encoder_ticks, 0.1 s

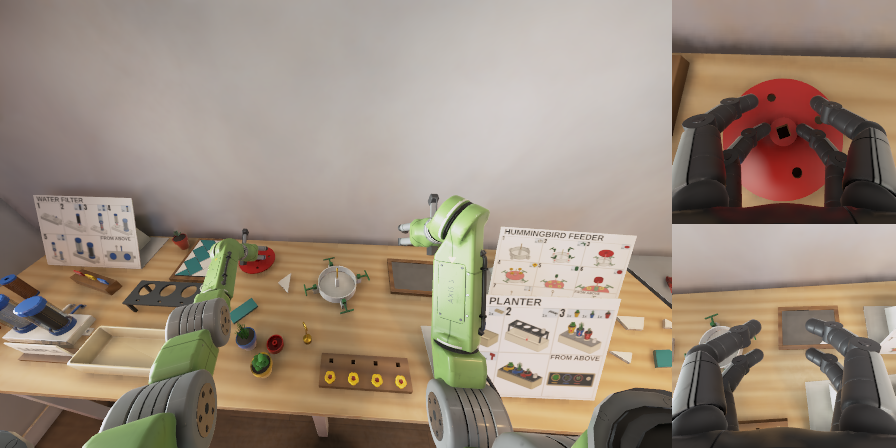R joints 6 -25 92 72 136 122 -131, 568 -257 326, 64 -10 -76, -15 -99 1, 46, tips 18 -31 147, 18 30 147, -18 33 146, -18 -33 146. L joints 13 40 19 22 32 -48 73, 802 310 41, 67 -7 -74, -11 -99 0, 54, tips 18 35 147, 18 -35 147, -18 -23 149, -18 22 149. Torso joints 792. Base. Camera 119 -4 768, 76 -4 -65, -5 -100 0
2118,1766,3095,2863,3597,3437,559,46,18,-31,147,18,30,147,-18,33,146,-18,-33,146,2200,2505,2264,2293,2417,1497,2879,54,18,35,147,18,-35,147,-18,-23,149,-18,22,149,792,0,0,2048

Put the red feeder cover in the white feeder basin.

2119,1765,3095,2864,3597,3437,559,46,18,-31,147,18,30,147,-18,32,146,-18,-33,146,2197,2476,2301,2305,2414,1475,2898,54,18,35,147,18,-35,147,-18,-11,146,-18,11,146,792,0,0,2048
